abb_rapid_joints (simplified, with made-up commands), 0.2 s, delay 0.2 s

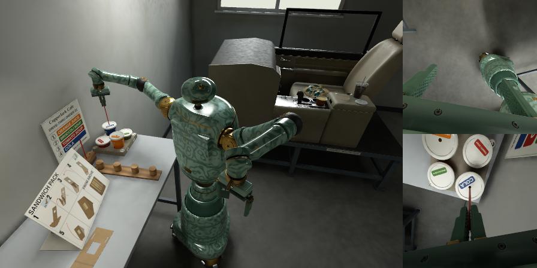R joints 76 104 -52 75 -145 140 -142, 242 -707 295, -1 -2 -100, 87 -50 0, 5. L joints 14 132 -2 105 164 -104 42, 353 448 371, 0 0 -100, 0 -100 0, 110. Torso joints 345. Base. Camera 837 741 1072, -60 -55 -58, -68 73 1
T_ROB_R: MoveAbsJ [76.0,104.3,-51.8,74.7,-144.6,139.6,-142.1], v10, fine, tool0;
T_ROB_R: g_MoveTo 5.2;
T_ROB_L: MoveAbsJ [13.6,131.6,-2.0,104.9,164.0,-103.6,42.3], v10, fine, tool0;
T_ROB_L: g_MoveTo 110.0;
Set_torso [344.7];
Set_base [0.0,0.0,0.0];

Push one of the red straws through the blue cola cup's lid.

T_ROB_R: MoveAbsJ [81.9,105.5,-61.7,77.3,-138.2,131.5,-135.4], v200, fine, tool0;
T_ROB_R: g_MoveTo 7.1;
